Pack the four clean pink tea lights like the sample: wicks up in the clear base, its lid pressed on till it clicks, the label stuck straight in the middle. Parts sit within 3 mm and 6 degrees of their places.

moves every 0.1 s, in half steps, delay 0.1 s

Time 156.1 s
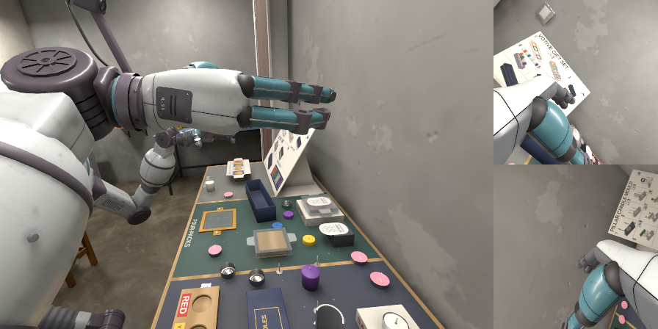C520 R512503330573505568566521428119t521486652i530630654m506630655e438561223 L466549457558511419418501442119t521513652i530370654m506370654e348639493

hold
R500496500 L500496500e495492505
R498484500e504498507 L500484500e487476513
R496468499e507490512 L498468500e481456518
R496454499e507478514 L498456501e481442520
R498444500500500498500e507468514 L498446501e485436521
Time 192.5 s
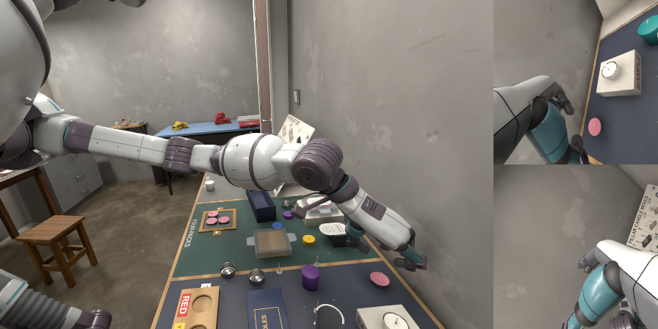C520 R512469331573505568566521428119t521486652i530630654m506630655e439535229 L566595344528593525428503570026t524474633i525410635m509445593e446552421

L509554498e502492499
L509554498e503492497
L506548499e500492498
L504538501e500490500
L500532500e500492502
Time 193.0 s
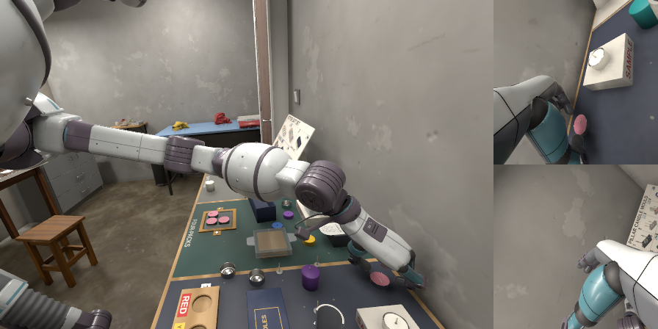C520 R512469330573505568566521428119t521486652i530630654m506630655e439535229 L568607344528593525428503570026t524474633i525410635m509445593e446549420

L500522500e500494502
L502510500e500496500
Le498500500
L502510500
hold
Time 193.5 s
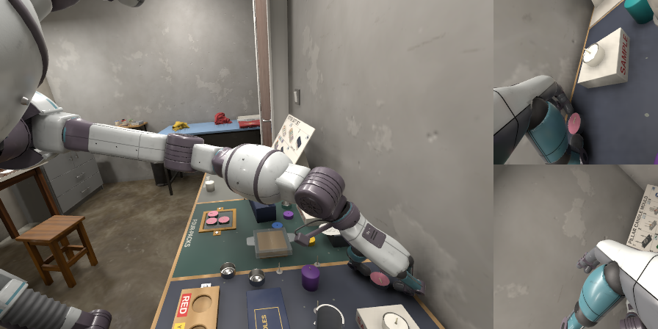C520 R511469330573505568566521428119t521486652i530630654m506630655e439535229 L568609344528593525428504570026t524474633i525410635m509445593e447548420

L500508500t500499501i500502500
L498496500t501496500i501505500e502484511
L496484501e506470518
L496482501t501496500i501505500e505474515
L498488500t500497500i500505500
hold
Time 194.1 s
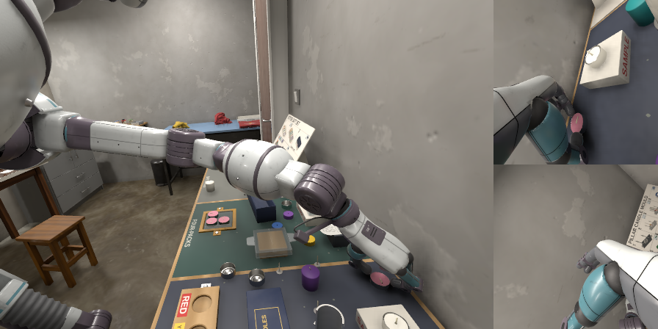C520 R512469330573505568566521428119t521486652i530630654m506630655e439535229 L567607344528593525428503570018t524469633i526416635m509445593e448544422

Lt499498500i500505500
Lt500497500i501505500
Lt500502500i500500501
Lt500499499i500502499m500500499
Lt501496498i501504497m500501496
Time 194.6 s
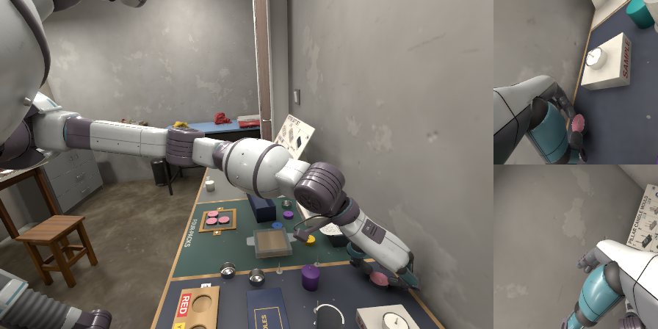C520 R512469330573505568566521428119t521486652i530630654m506630655e439535229 L567607344528593525428503570016t524469633i526420635m509445593e448544422

L500498500t500497499i500503498
L500494500t500496499i501505498m500500496
L498486500t500496499i501507498m500500496
L498472501t500495498m500500496
L495444505t500494498i501508498m500500496
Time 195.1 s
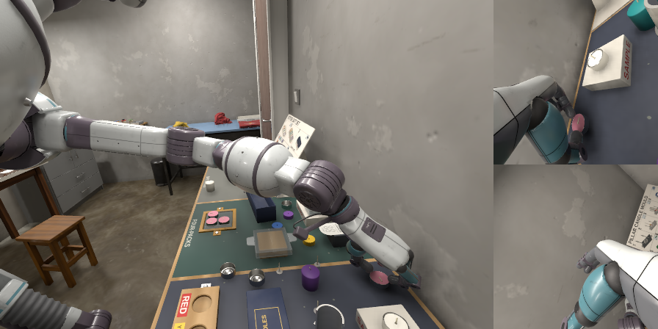C520 R512469330573505568566521428119t521486652i530630654m506630655e439535229 L567604343528593525428503570015t525467634i526419636m509446586e448542423

L489418512
L475406521i502508496m500500496e499454557
L457410533e494456577
L439432549m500500496e485468597
L426456561e477484607
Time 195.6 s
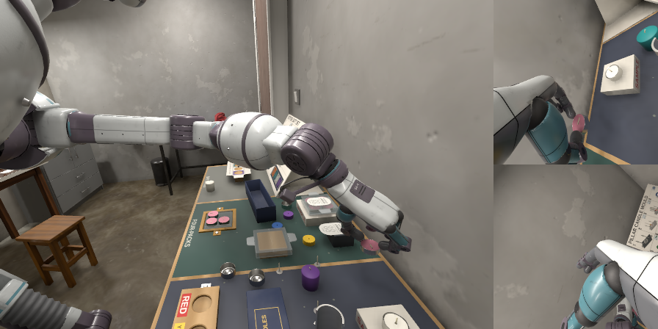C520 R512469330573505568566521428119t521486652i530630654m506630655e439535229 L557582352529592525428504570015t524467634i526419636m509446581e447533439

L418482569e467504611
L415494570t500493497i501508497m500499498e458522609
L413504572e455524602
L411504571e452514598
L411504571e448506597
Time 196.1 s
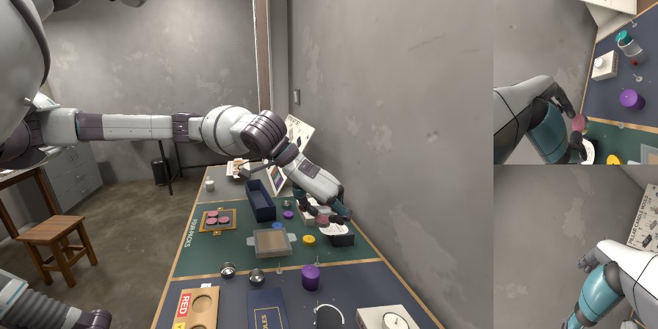C520 R512469330573505568566521428119t521486652i530630654m506630655e439535229 L537580368530592525428504570015t524467634i526419636m509445578e437536467

L412502569e448504590
L412504569e444504587
L413504570e439502584
L413504572500498502500e435500581
L411504571
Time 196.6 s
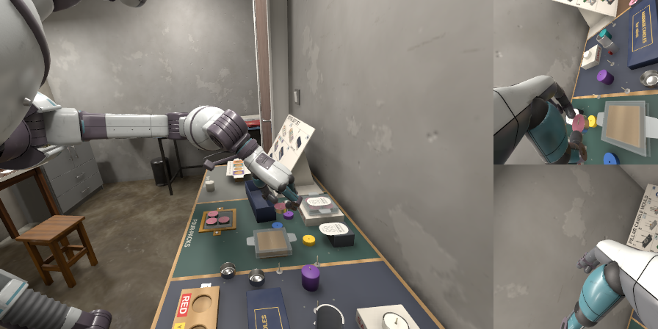C520 R512469330573505568566521428119t521486652i530630654m506630655e439535229 L515580386530592524428505569015t524467634i526419636m509445578e422537490

L411506571
L413502572
L413504572e419492571
L413508570
L416520568
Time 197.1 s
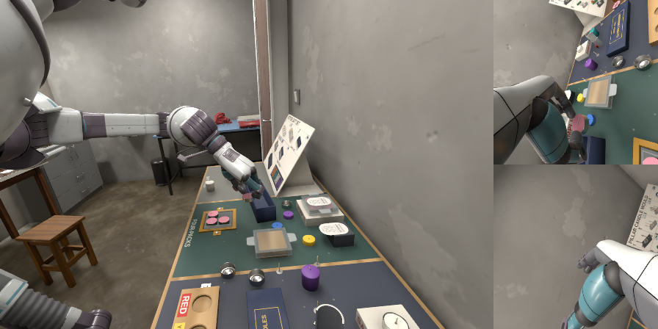C520 R512469330573505568566521428119t521486652i530630654m506630655e439535229 L493580404530592525428505569015t524467634i526419636m509445578e402537509

L418536567501498504500
L426556559
L439570549e423516539
L457568535e443516525
L474552523e464512514
